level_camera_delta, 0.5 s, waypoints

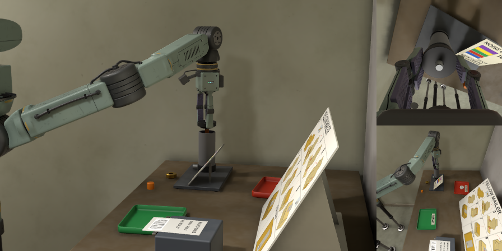R 56 325 1737, 0 100 0, 22 0 -98, 52. Base. Camera 1313, 0 19 98, 100 0 0

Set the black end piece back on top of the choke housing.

R500518500500500500495
